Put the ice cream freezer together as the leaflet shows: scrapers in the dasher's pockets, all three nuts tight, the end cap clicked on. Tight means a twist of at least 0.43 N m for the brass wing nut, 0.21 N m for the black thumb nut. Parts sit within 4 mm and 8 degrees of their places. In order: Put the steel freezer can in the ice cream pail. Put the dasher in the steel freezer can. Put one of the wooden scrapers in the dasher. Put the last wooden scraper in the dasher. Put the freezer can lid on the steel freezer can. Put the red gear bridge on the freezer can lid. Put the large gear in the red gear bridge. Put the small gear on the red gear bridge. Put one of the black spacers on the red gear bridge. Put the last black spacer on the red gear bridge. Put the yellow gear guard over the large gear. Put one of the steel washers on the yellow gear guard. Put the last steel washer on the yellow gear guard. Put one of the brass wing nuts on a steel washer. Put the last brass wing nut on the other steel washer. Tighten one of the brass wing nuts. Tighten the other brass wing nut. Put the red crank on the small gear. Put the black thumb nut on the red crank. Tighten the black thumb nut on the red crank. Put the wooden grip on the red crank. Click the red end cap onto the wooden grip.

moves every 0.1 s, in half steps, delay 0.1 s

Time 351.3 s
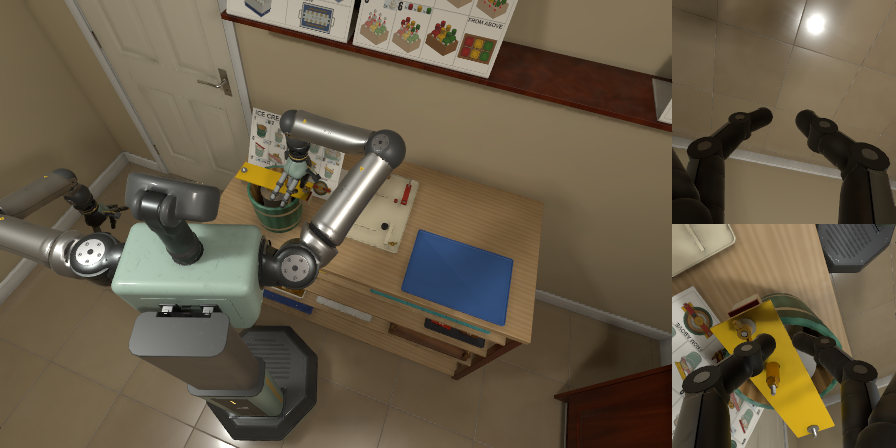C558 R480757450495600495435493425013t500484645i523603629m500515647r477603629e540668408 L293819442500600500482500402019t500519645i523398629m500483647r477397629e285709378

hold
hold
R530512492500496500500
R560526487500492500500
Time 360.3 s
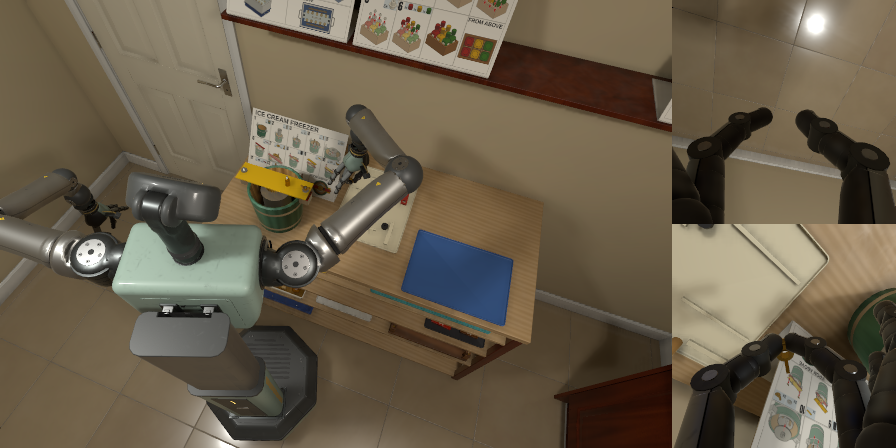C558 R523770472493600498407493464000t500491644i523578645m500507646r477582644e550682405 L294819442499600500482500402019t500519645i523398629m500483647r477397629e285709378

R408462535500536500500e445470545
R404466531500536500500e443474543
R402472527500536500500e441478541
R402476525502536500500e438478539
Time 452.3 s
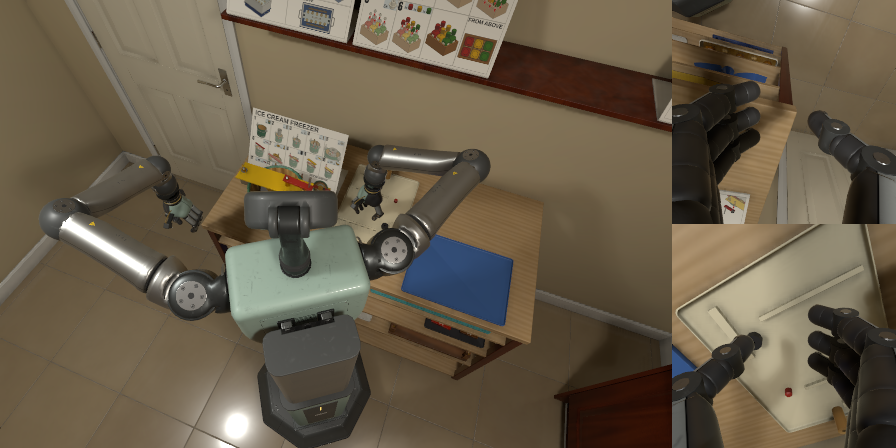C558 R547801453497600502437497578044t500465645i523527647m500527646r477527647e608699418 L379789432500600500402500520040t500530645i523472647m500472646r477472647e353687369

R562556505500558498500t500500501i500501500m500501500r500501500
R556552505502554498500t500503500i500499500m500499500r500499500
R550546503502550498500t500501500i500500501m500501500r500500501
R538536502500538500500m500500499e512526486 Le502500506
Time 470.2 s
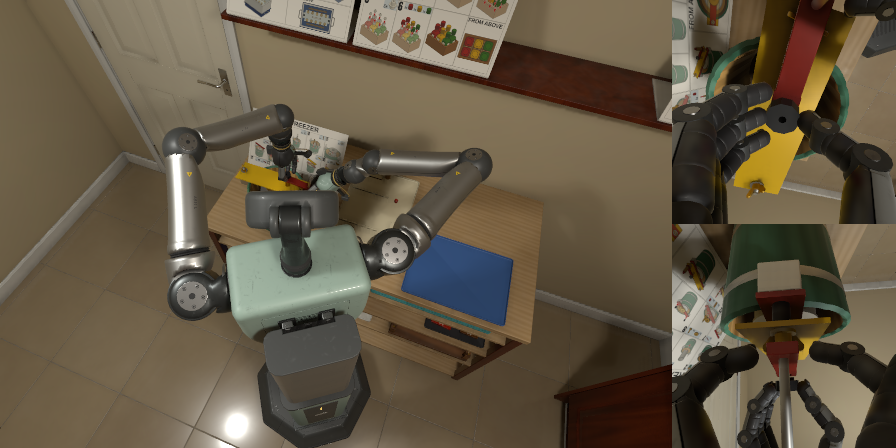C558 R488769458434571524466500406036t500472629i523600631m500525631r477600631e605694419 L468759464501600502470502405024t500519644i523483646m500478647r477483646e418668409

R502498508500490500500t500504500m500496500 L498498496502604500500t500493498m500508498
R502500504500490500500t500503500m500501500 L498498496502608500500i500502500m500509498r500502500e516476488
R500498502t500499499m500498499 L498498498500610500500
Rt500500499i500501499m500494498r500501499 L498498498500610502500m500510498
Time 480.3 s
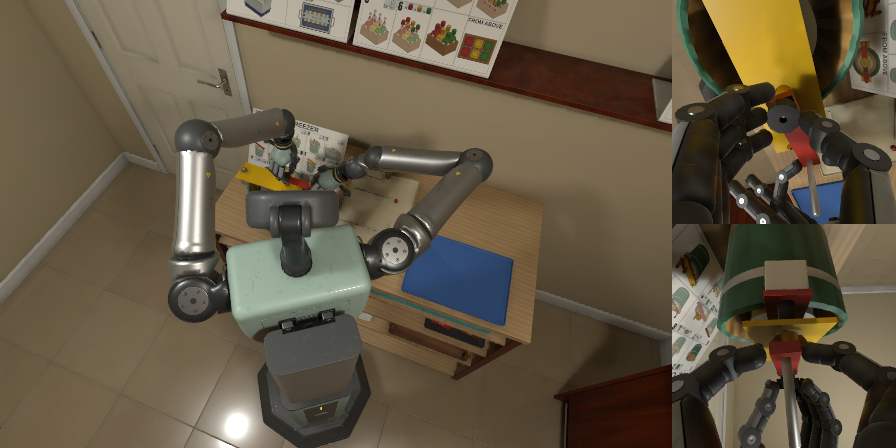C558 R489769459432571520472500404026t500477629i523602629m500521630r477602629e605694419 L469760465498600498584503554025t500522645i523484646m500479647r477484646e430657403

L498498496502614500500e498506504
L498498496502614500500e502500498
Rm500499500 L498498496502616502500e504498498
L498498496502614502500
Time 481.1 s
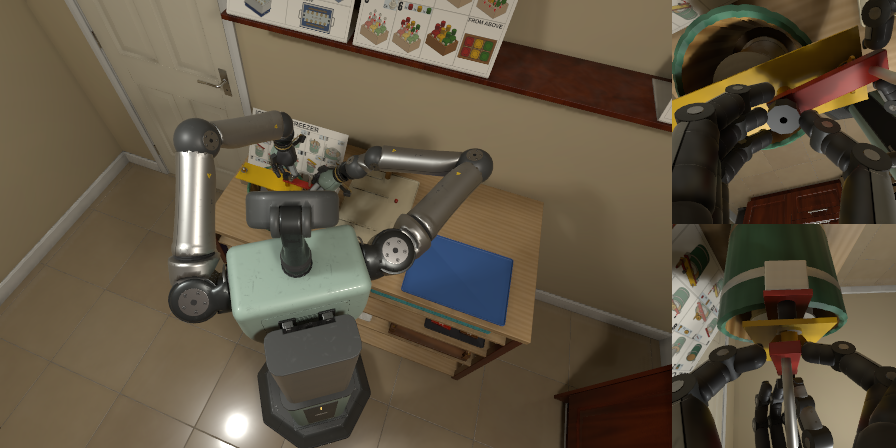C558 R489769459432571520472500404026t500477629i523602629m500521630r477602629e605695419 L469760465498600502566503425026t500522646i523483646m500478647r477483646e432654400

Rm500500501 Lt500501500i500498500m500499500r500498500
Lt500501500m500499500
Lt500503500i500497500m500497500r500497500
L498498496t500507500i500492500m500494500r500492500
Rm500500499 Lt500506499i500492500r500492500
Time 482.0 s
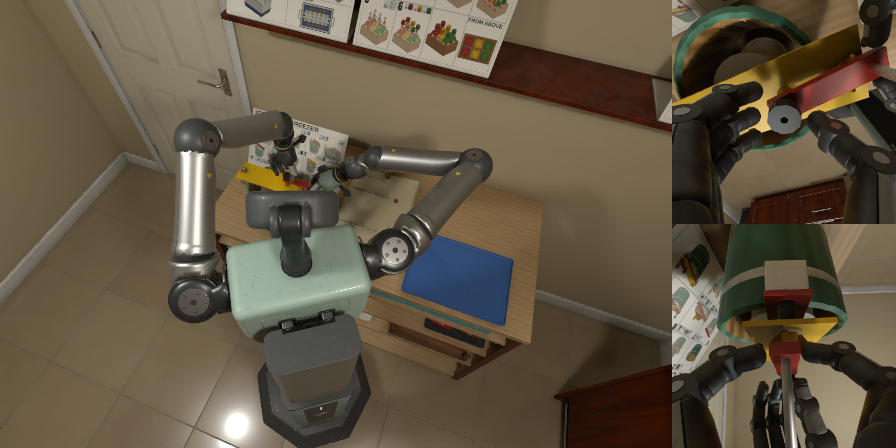C558 R489769459432571520472500404026t500477629i523602629m500521630r477602629e605695419 L469760465498600502566502425039t500529645i523474646m500473646r477474646e432654400

L498498498500460500500e484522518
L496498498500416500500
L494500498500392498500
L496500498500388500500
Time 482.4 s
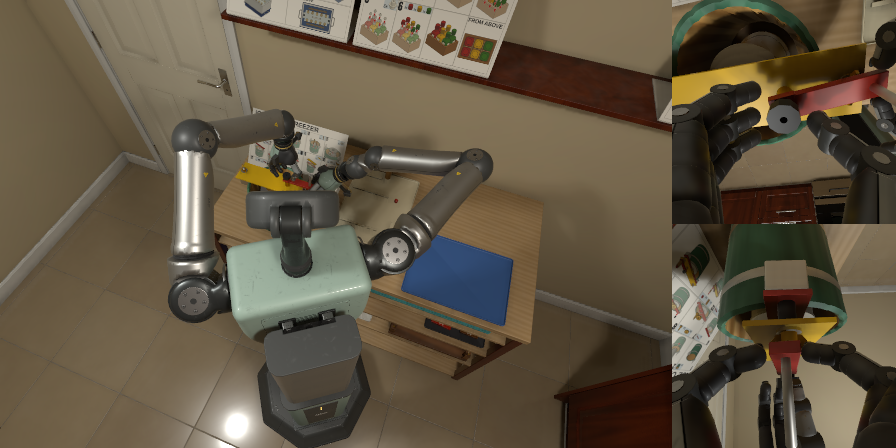C558 R489769459432571520472500404026t500477629i523602629m500521630r477602629e605694419 L468759465498600501591503459039t500529645i523473646m500473646r477473646e427658404

L498498496500386500500
L500498494500386500500
L500500494500386498500
L498500496500388498500
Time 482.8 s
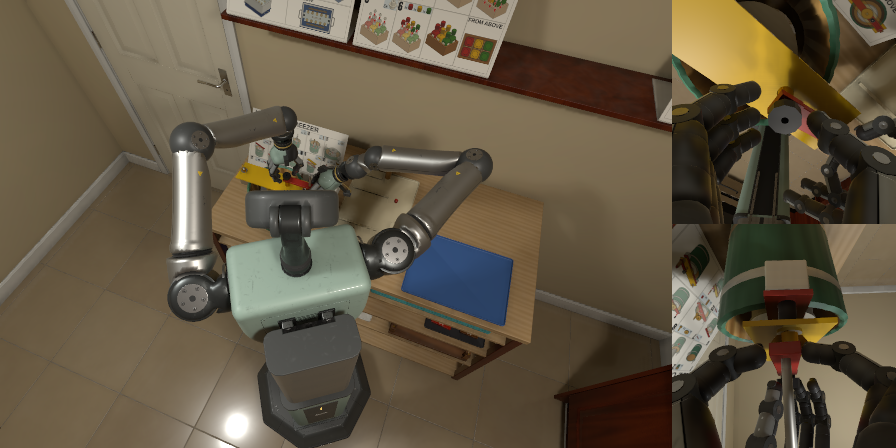C558 R489769459432571520472500404026t500477629i523602629m500521630r477602629e605694419 L468759465498600499590503543039t500529645i523473646m500473646r477473646e423665408

L496500496498386500500e496528514
L498498498498386500500
L500498496500388500500e496518508
L498500496500388500500e498506502
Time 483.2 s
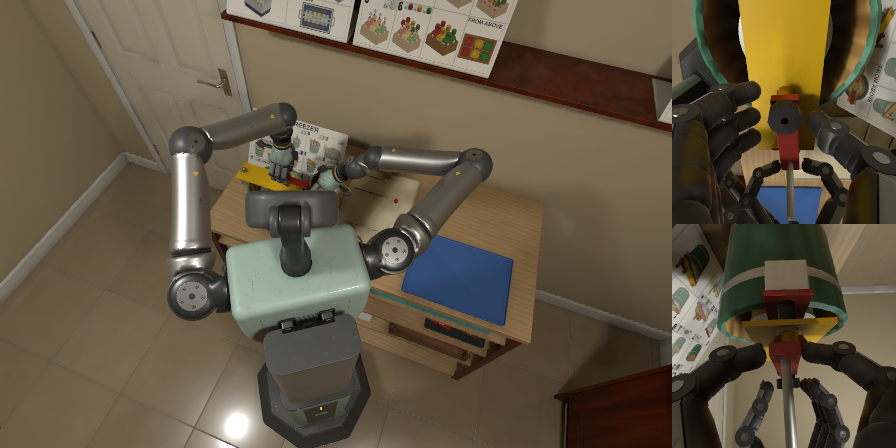C558 R489769459432571520472500404026t500477629i523602629m500521630r477602629e605695419 L468759465499600497525503597039t500529645i523473646m500473646r477473646e421670410

L498498496500388498500e498504502
L500496498500392498500e494508504
L498498498500390498500e496506504
L498500498500392500500
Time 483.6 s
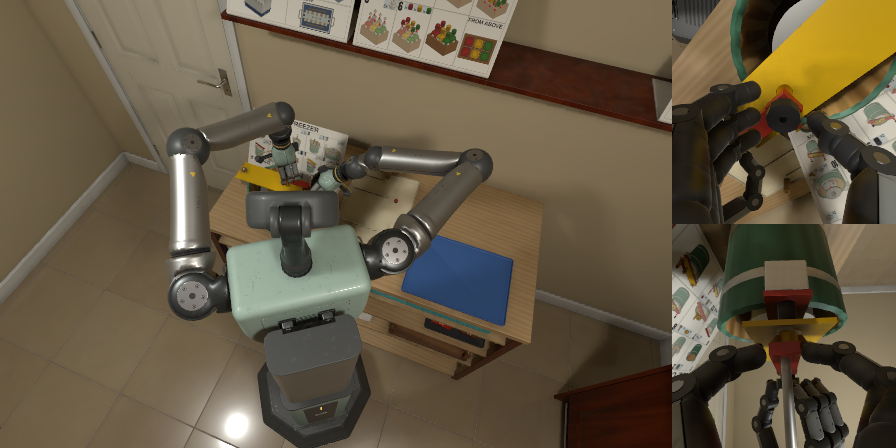C558 R489769459432571520472500404026t500477629i523602629m500521630r477602629e605694419 L469759465502600498444503583039t500529645i523473646m500473646r477473646e419670410

L498500496500394500500e498506502
L498498496500392498500e496504502
L498496496500392498500e498502502
L498500496498390498500e502500500
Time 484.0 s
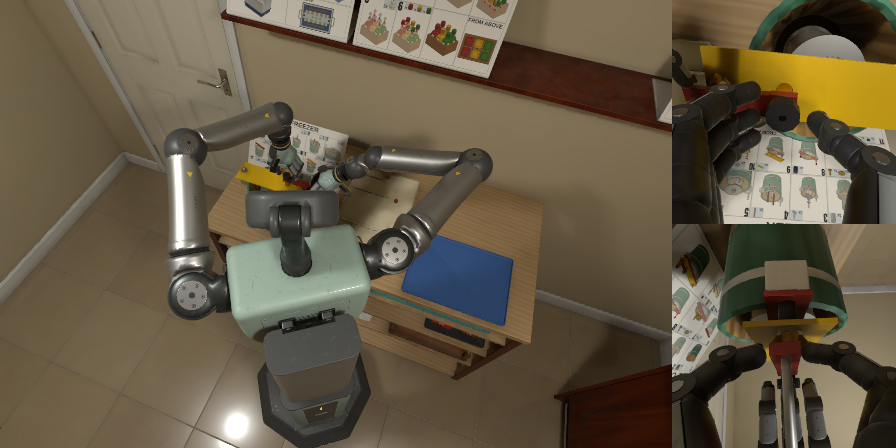C558 R489769459432571520472500404026t500477629i523602629m500521630r477602629e605695419 L469759465503600500401503515039t500529645i523473646m500473646r477473646e417671410

L498498496500392498500e502502502
L498498496500392500500e502500500
L498500496500392500500e506498500
L498500498500390498500e506500502
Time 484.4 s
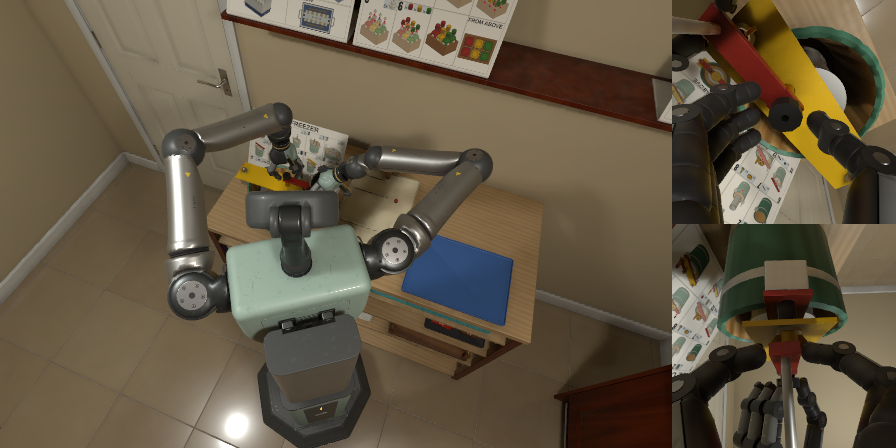C558 R489769459432571520472500404026t500477629i523602629m500521630r477602629e605695419 L468759465502600502422502437039t500529645i523473646m500473646r477473646e417671410

L498498498500388498500e508498500
L498498496500384498500
L498498496500404500500
L496500496500450500500
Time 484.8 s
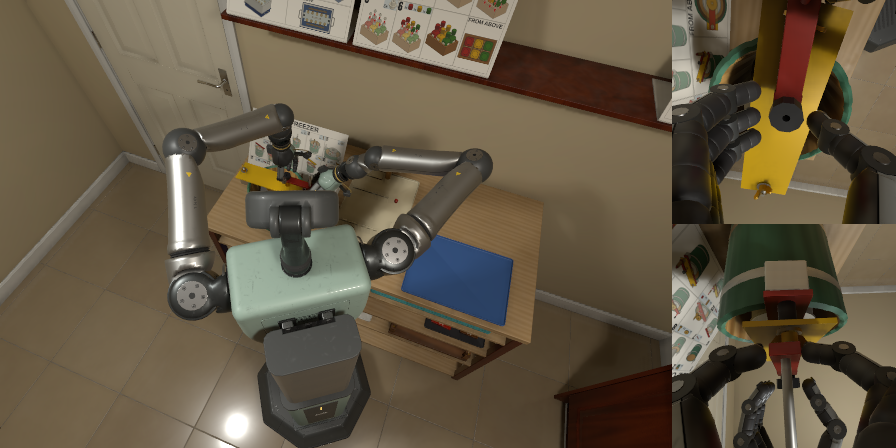C558 R489769459432571520472500404026t500477629i523602629m500521630r477602629e605695419 L469760465500600503496503400039t500529645i523473646m500473646r477473646e417673411

L498498496
hold
L500498496500500500500
hold
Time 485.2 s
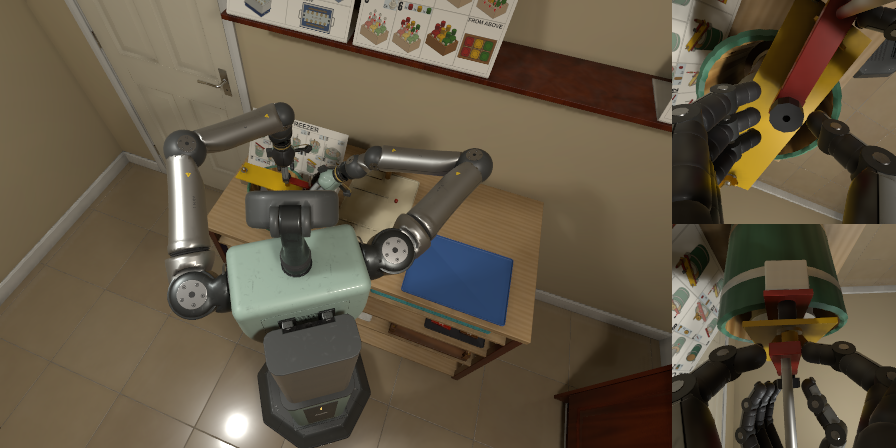C558 R489769459432571520472500404026t500477629i523602629m500521630r477602629e605695419 L468760465500600503509503400039t500529645i523473646m500473646r477473646e417673411

hold
hold
hold
Le506492498
Lt500499500i500501500r500501500
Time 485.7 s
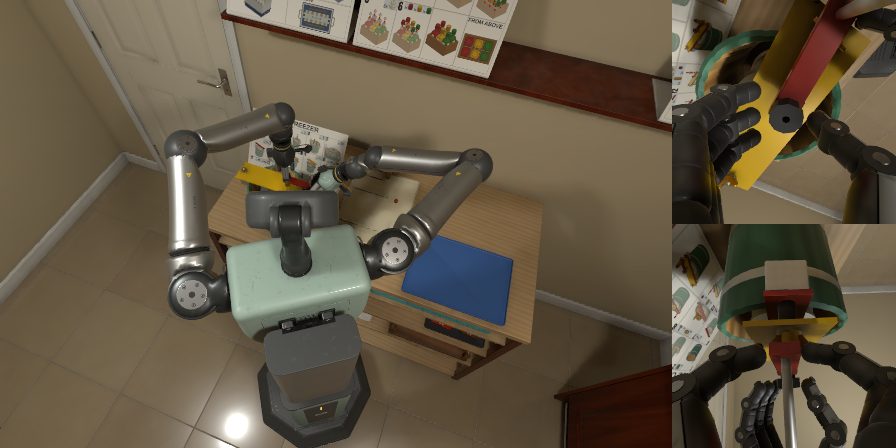C558 R489769459432571520472500404026t500477629i523602629m500521630r477602629e605694419 L469760465500600503509503400039t500529645i523473646m500473646r477473646e417672411

Lt500496500i500505500m500504500r500505500
Lm500508500
Lt500496500i500505500m500504500r500505500
Lt500496500i500505500m500504500r500505500
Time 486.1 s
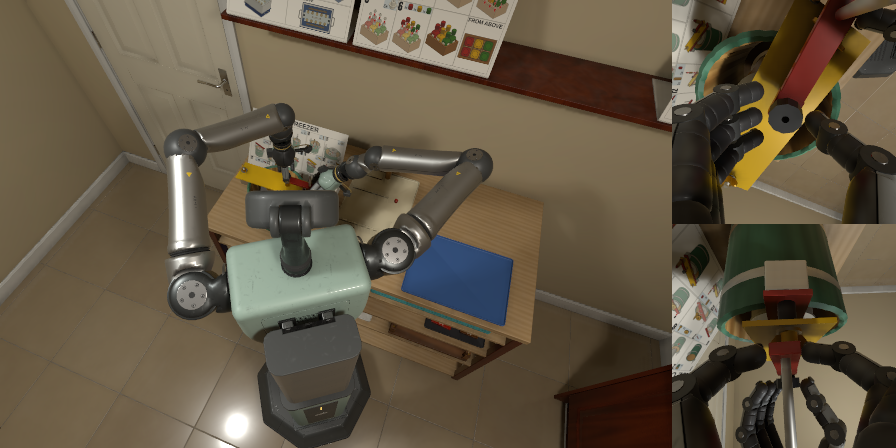C558 R489769459432571520472500404026t500477629i523602629m500521630r477602629e605694419 L469760465500600503509503400031t500526645i523477646m500477646r477477646e417672410

Lt500496500i500504500m500504500
Lt500496500
Lt500498499i500500499m500499500r500500499
L498500498t500495498i500501499m500500499r500501499
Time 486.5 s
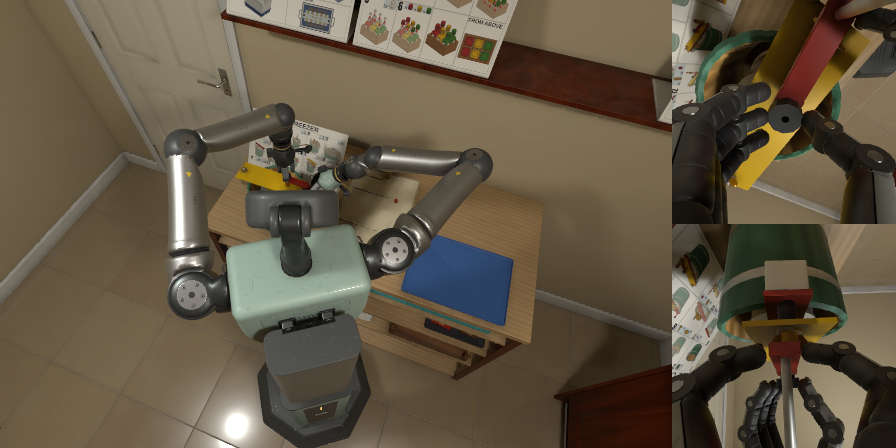C558 R489769459432571520472500404026t500477629i523602629m500521630r477602629e605694419 L469760465500600503509503400025t500523645i523481646m500480646r477481646e417672410

Lt500492497i500503499m500502499r500503499
L498500498500508500500
L498498496500548500500t500492498m500504500r500503500e506488494
L496498496500590500500i500502500m500505499r500502500
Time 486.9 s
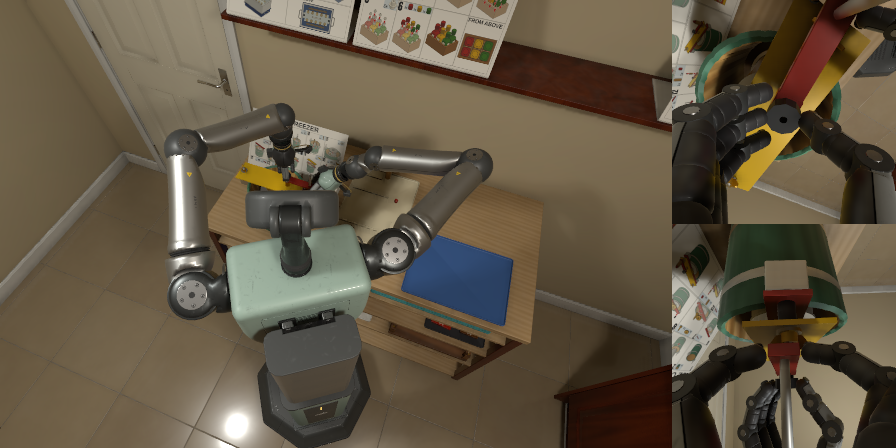C558 R489769459432571520472500404026t500477629i523602629m500521630r477602629e605695419 L469760465500600502501502400024t500521644i523483645m500479646r477483645e418671410

L496498496500610500500i500502500m500506499r500502500e510474488
L498498496502614500500i500502500m500508498
L498498496502612500500r500502500
L498498498500616500500m500509498e522476488
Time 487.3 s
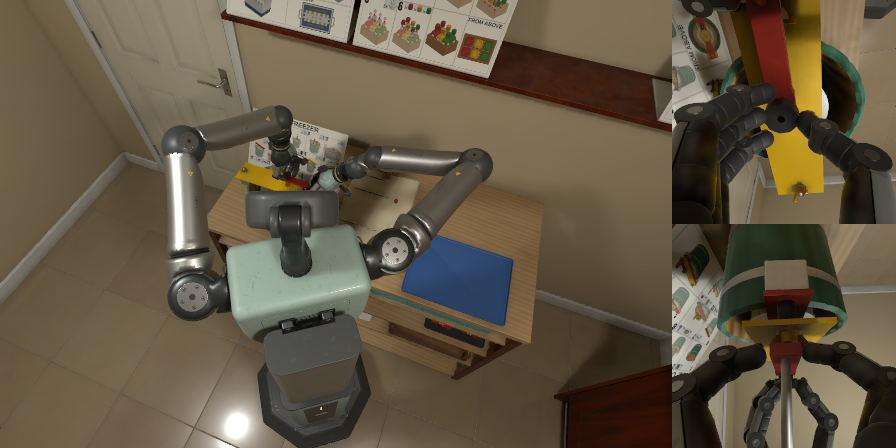C558 R489769459432571520472500404026t500477629i523602629m500521630r477602629e605695419 L468760465502600502428503431024t500519644i523485645m500478647r477485645e419665407

L498498498500616502500i500501500
L498498496502614502500
L498498496500612500500t500494499i500501500
L498498498500614500500e534478488
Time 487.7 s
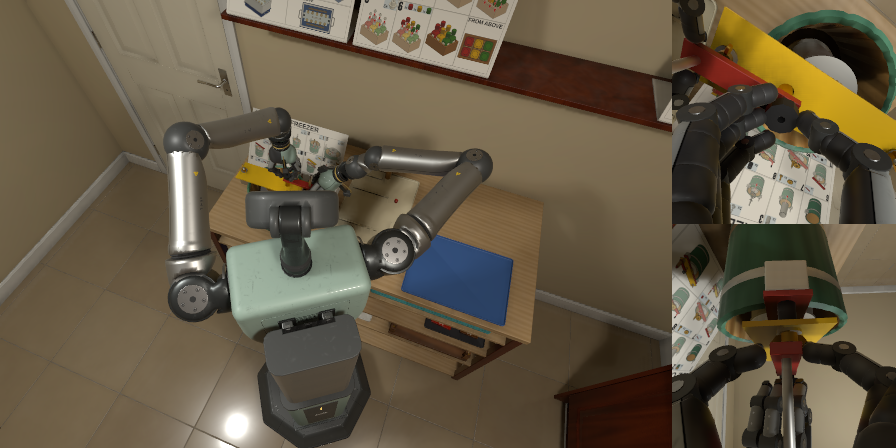C558 R489769459432571520472500404026t500477629i523602629m500521630r477602629e605695419 L468760465502600500400502500023t500519644i523486645m500478647r477486645e423660405

Rm500500501 L498498498502614500500
L500498496502614502500t500495498m500507498
L500498496500610502500t500497499i500499501m500506499e524498498
Rm500499500 L498498498500608500500t500499500i500498501m500505499r500498501e510508506
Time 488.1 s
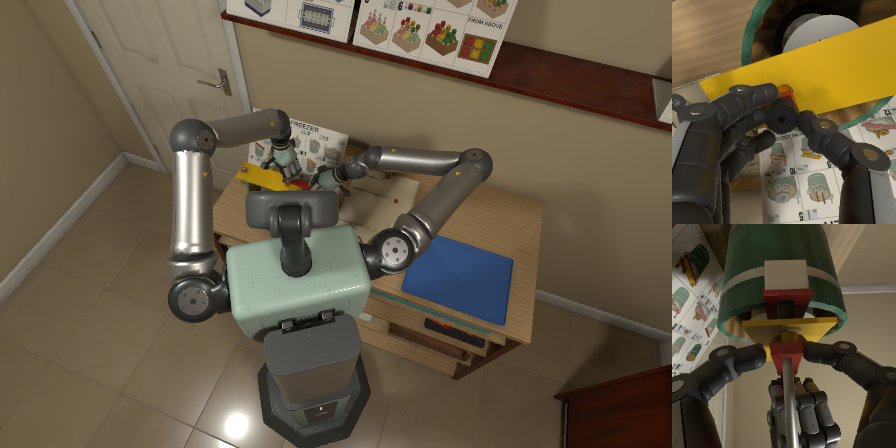C558 R489769459432571520472500404027t500477629i523602629m500522631r477602629e605695419 L468760465501600498444502583024t500519644i523486645m500478647r477486645e430655401

L498498498500610500500t500499500i500498501e504510508
L498498498502608500500t500499500i500498500r500498501e504508506
Rm500499499 L498498496502612500500t500499499m500504499r500498500e502510506
L498498496502612502500e500512508
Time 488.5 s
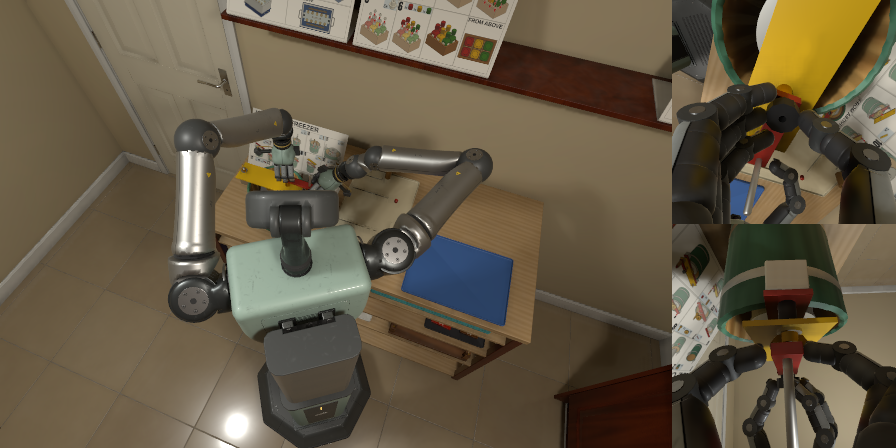C558 R489769459432571520472500404027t500477629i523602629m500522631r477602629e605695419 L468760465500600497524503597025t500521645i523484646m500478647r477485646e430657402

Rm500499499 L498498496502612502500r500499500e500510508
Rm500499499 L498498498500614500500t500497499m500504499e502506504
L498498496500616500500t500494499i500502500m500506499r500502500e502506504
L500498496502614500500t500490497i500503499m500507498r500504499e500504502
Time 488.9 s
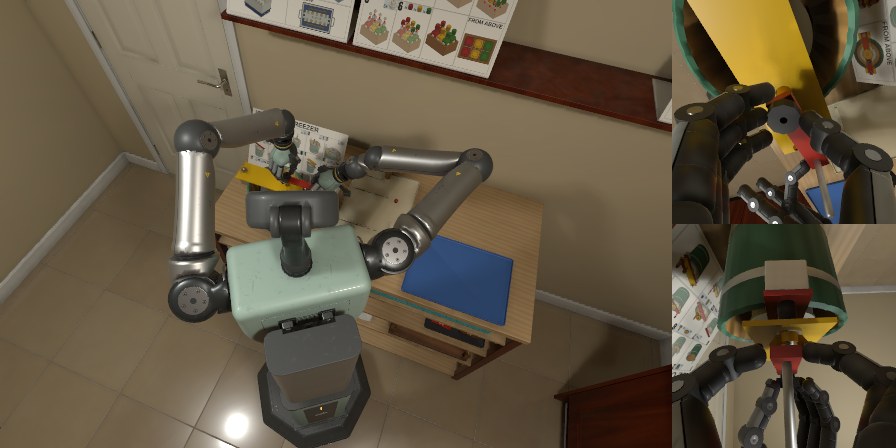C558 R489769459432571520472500404026t500477629i523602629m500521630r477602629e605695419 L468760465498600498589503545025t500522645i523484646m500479647r477484646e430658403

L498498496502614500500e500502502
L498498496502614502500t500493498i500501500r500502500e502498500
L498498496502614502500t500496499m500506499r500499501
L498498496500612500500t500497499i500499500m500505499r500499500
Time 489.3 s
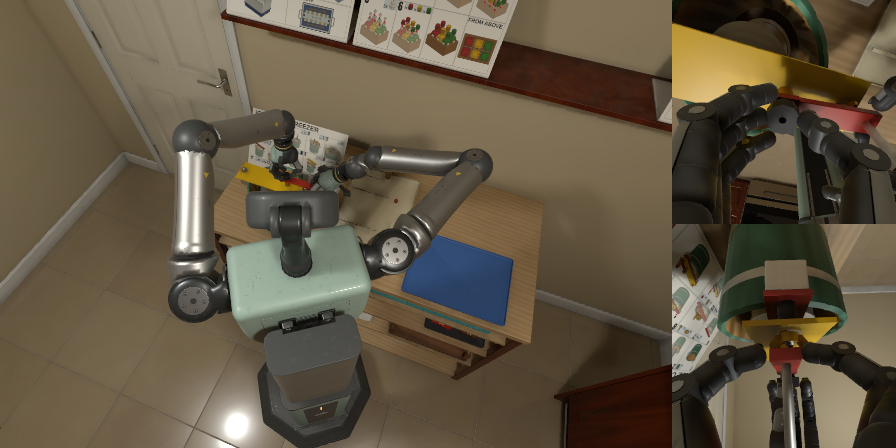C558 R489769459432571520472500404026t500477629i523602629m500521630r477602629e605694419 L469760465498600501592503460024t500520645i523486645m500479647r477487646e430656402

L498496496500574500500t500499500m500502500
L496498498500530500500t500499500i500500499m500500499
Rm500500501 Lt500500499m500499500
Lt500500499i500499500r500499500
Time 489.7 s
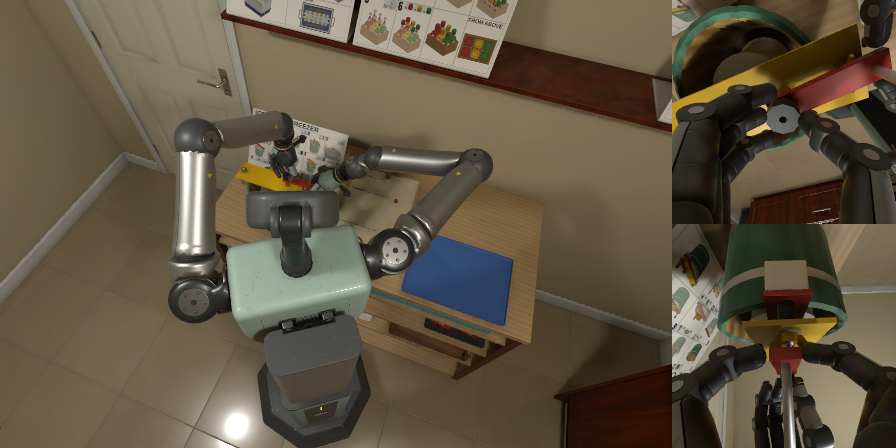C558 R489769459432571520472500404026t500477629i523602629m500521630r477602629e605695419 L469760465498600502566502425026t500521645i523486645m500478647r477486646e432654400

Lt500501499i500498500m500499500
Lt500502500i500497501m500497500r500497500
Lt500506500i500492501m500494500r500492501
Lt500508500i500490501r500489501
Lt500506500i500491501m500497500
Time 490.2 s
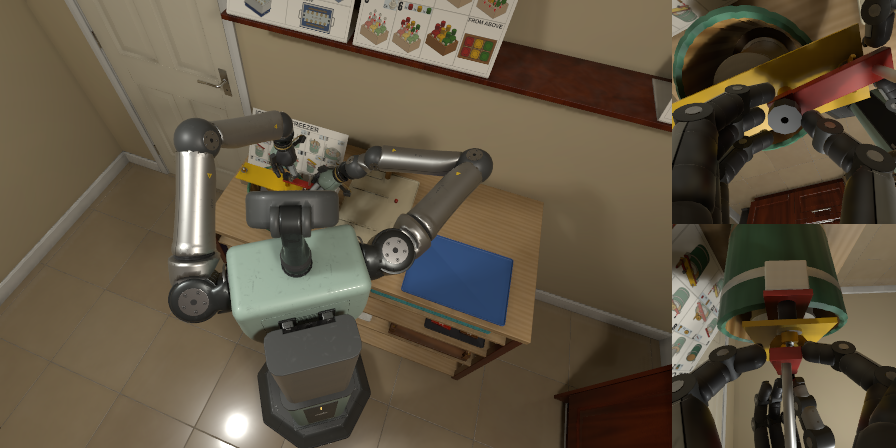C558 R489769459432571520472500404026t500477629i523602629m500521631r477602629e605695419 L468760465498600502566502425034t500526645i523481646m500474647r477482646e431654400

Lt500502500r500494501
Lm500501499r500497500
L500498496500498500500i500498500r500498500
L498498498500462500500e484522516
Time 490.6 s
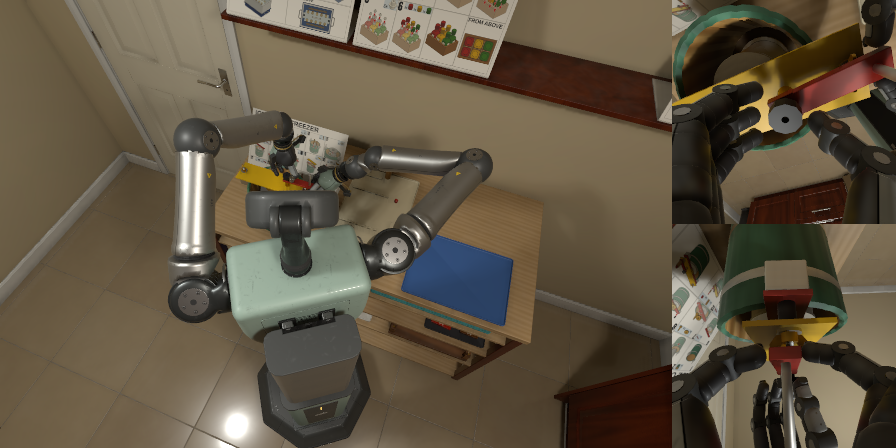C558 R489769459432571520472500404026t500477629i523602629m500521631r477602629e605695419 L468760465498600502566502425039t500529645i523474646m500473647r477474647e432654400

L496498498500414500500
L496500498500390498500
L498500496500388500500
L498498496500386500500
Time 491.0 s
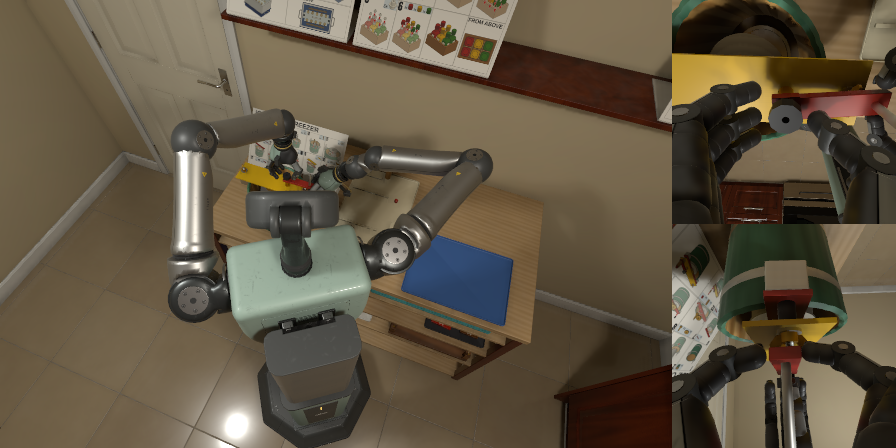C558 R489769459432571520472500404026t500477629i523602629m500521631r477602629e605695419 L468760465498600501598502480038t500529645i523473646m500473646r477473647e426660405

L500498496500386500500
L498500496500386498500
L498498496500388498500
L498498496498386500500e496526514
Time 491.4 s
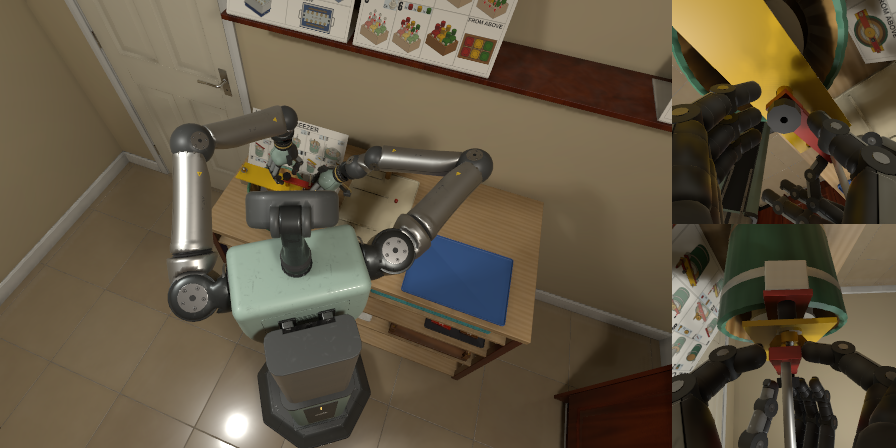C558 R489769459432571520472500404026t500477629i523602629m500521631r477602629e605695419 L468760465498600499579502561038t500529645i523473646m500473646r477473647e422667408

L498500496498386500500
L500500496500386500500e496518508
L498498496500384500500e498508502
L498496496500388498500e498504502
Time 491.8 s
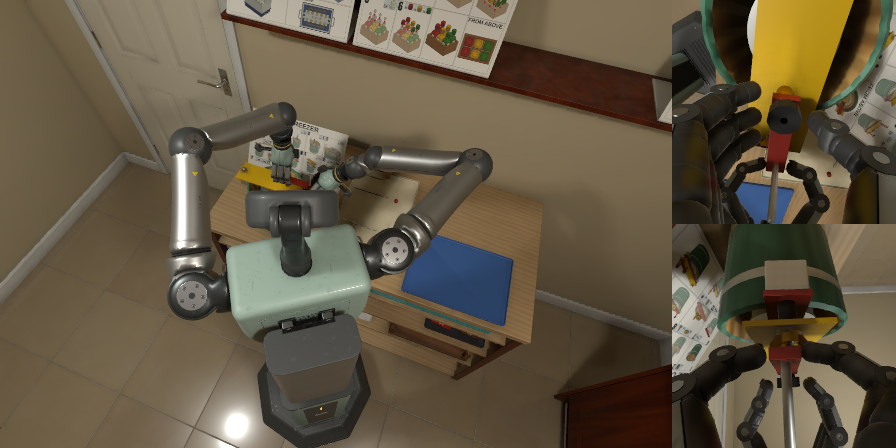C558 R489769459432571520472500404026t500477629i523602629m500521631r477602629e605695419 L468760465500600498503502600038t500529645i523473646m500473646r477473647e421670410

L498498496500392498500e494508504
L498500498500392500500e496506502
R498498498 L498500498500392500500e496508504
L498498498500392498500e496504502
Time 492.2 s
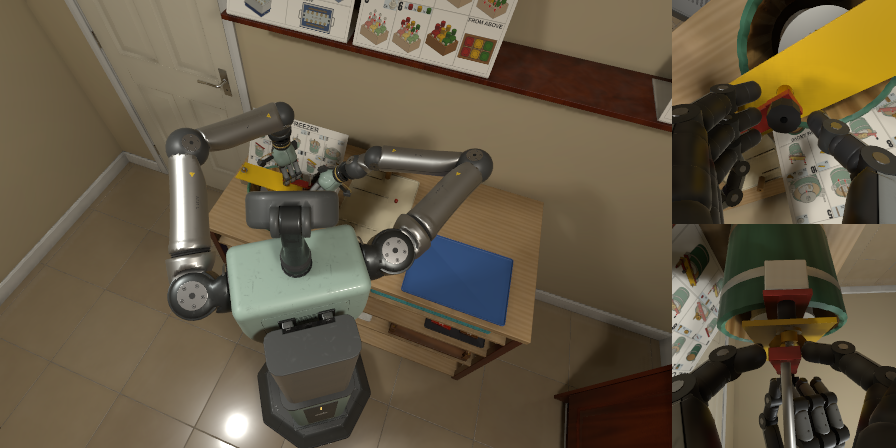C558 R489769459432571520472500404026t500477629i523602629m500521631r477602629e605694419 L468760465501600498428502570038t500529645i523473646m500473646r477473647e419671410

L498498496500390498500
L498498496500394498500e498504502
L498500496498392498500e502502502
L498498496498392500500e502504502
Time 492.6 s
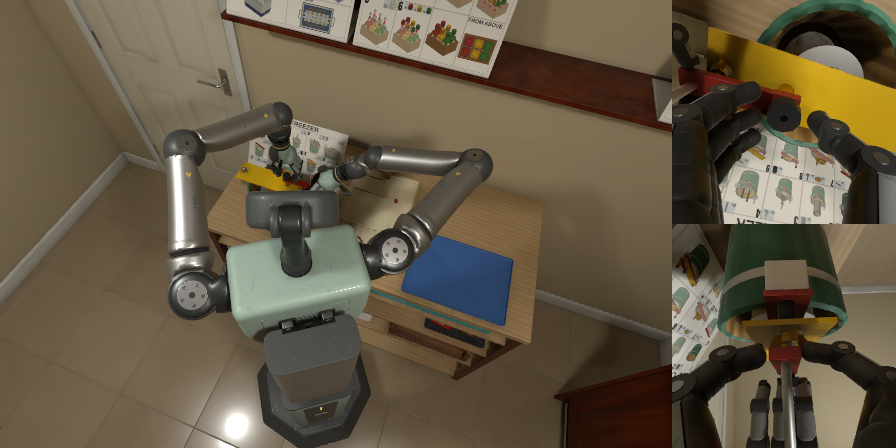C558 R489769459432571520472500404026t500477629i523602629m500521631r477602629e605695419 L468760465503600500400503495038t500529645i523473646m500473646r477473647e417671410

L498498496500390500500e504500500
L498498498500390500500e504500500
L498498498500388498500e506500502
L498498496500388498500e508496500
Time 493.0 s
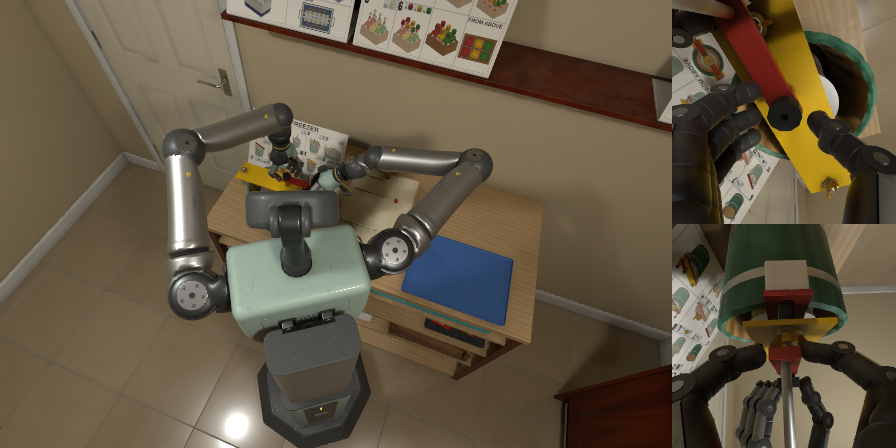C558 R489769459432571520472500404026t500477629i523602629m500521631r477602629e605694419 L469760465502600502437502422038t500529645i523473646m500473646r477473647e417671410

L498498496500386500500e508504502
L498500496500406500500
L498500496500448500500
hold
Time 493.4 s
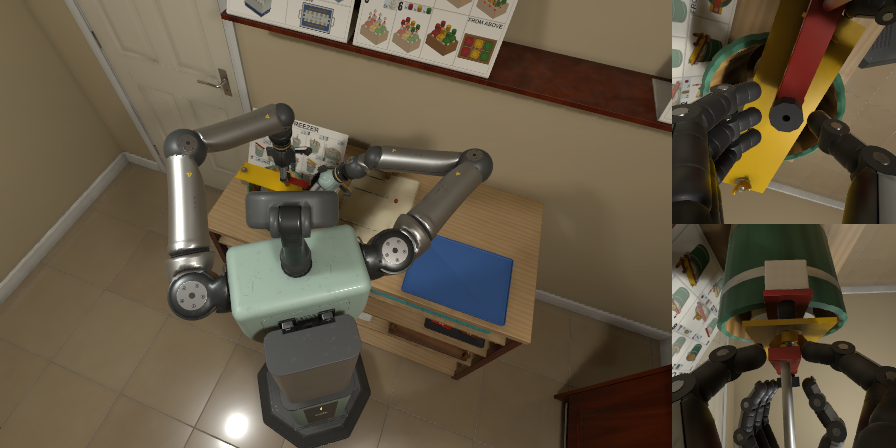C558 R489769459432571520472500404026t500477629i523602629m500521631r477602629e605695419 L468760465500600502503502400038t500529645i523473646m500473646r477473647e417672410

hold
hold
hold
L500498496
L500500496t500498500i500501500m500501500r500502500
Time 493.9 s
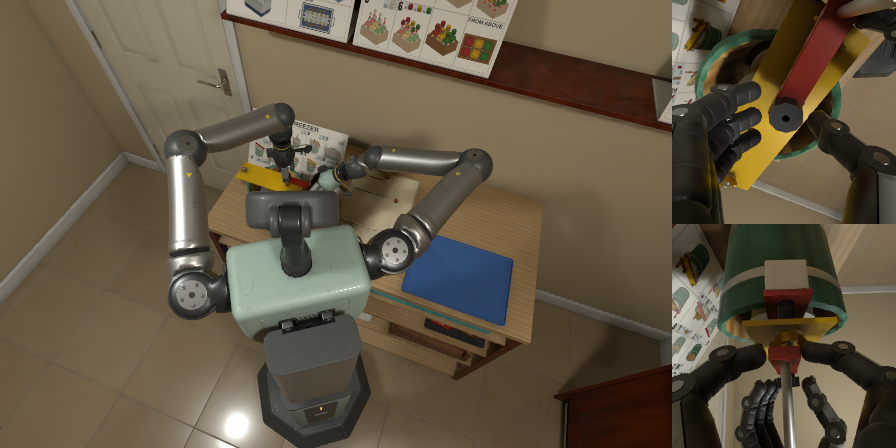C558 R489769459432571520472500404026t500477629i523602629m500521631r477602629e605695419 L468760465499600502509502400038t500529645i523473646m500473646r477473647e417673411

L500500496t500495500i500504500m500504500r500505500
Lt500495500
Lt500495500i500504500m500504500r500505500
Lt500495500i500504500m500504500r500505500
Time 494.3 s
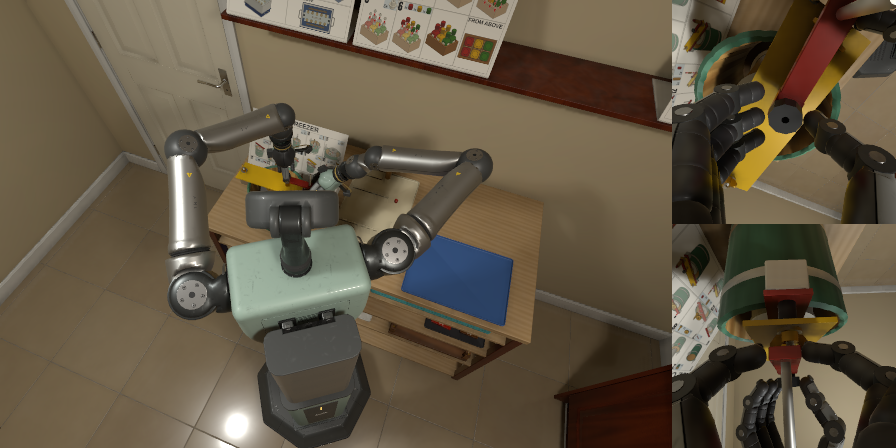C558 R489769459432571520472500404026t500477629i523602629m500521631r477602629e605695419 L469760465499600502509502400030t500525645i523477646m500477646r477478647e417673411

Lt500495500i500504500m500504500
Lt500499500i500499500m500499500r500501500
Lt500497499i500500499m500500499r500501500
Lt500493497i500501499m500502499r500502499
Lt500491496i500504499m500504499r500504498
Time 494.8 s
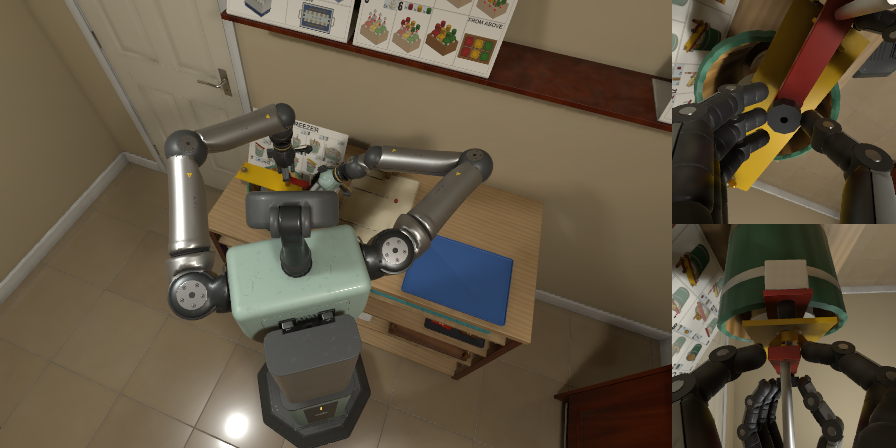C558 R489769459432571520472500404026t500477629i523602629m500521631r477602629e605695419 L469760465499600502509502400026t500522645i523478646m500478646r477481647e417673411

L498498498500508500500t500492497
L498498496502548500500t500493498i500503500m500505499
L498498496502592500500m500506499e504478490
L498498496500610500500r500501500
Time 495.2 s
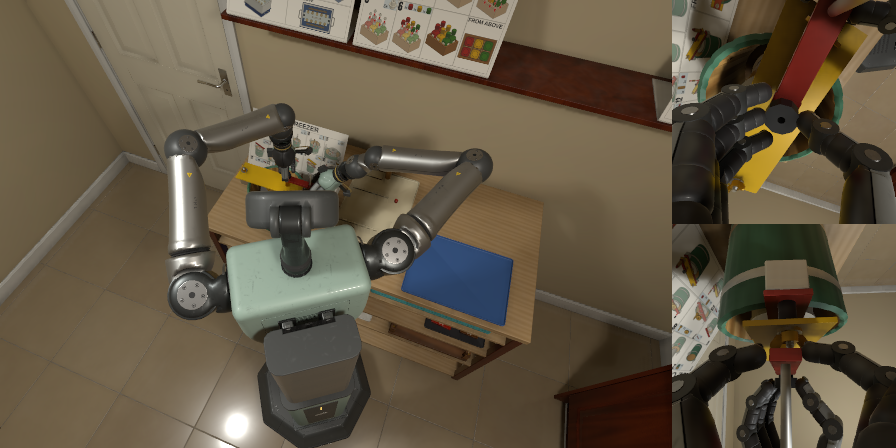C558 R489769459432571520472500404026t500477629i523602629m500521631r477602629e605695419 L469760465500600503483503401024t500519644i523482645m500478646r477484645e417670409

R500496496 L498498496500612500500i500501500m500508499
L498498496500614500500m500508498r500501500e516474488
L498498496500616500500i500501500m500509498
Rm500500499 L498498496502614502500
